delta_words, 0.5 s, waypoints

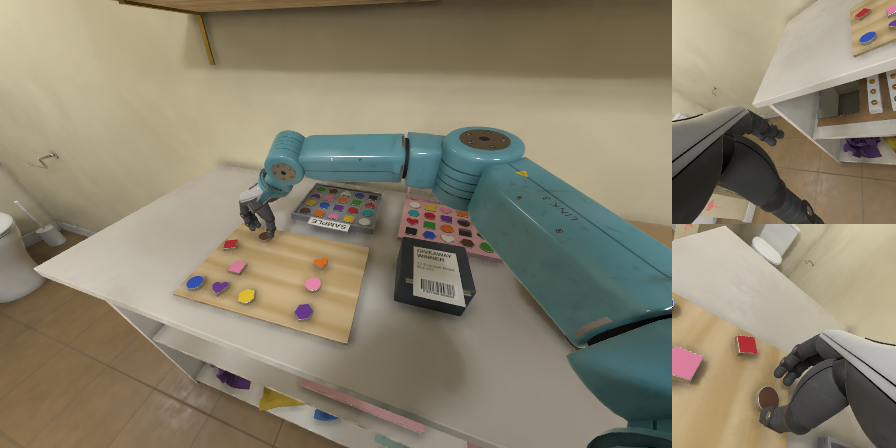R -176 339 415, -1 100 1, -82 -1 58, 39, tips 15 20 125, 24 73 126, 7 74 126. L -446 297 21, 0 100 0, 41 0 -91, 96, tips 15 12 123, 21 -106 124, 4 -106 125. Base. Head -24 38. Camera 380, 0 62 79, 100 0 0

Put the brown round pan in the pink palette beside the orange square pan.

R down 18 tipaway 0 open 1t500500500i500500500m500500500 B500500500 E501500
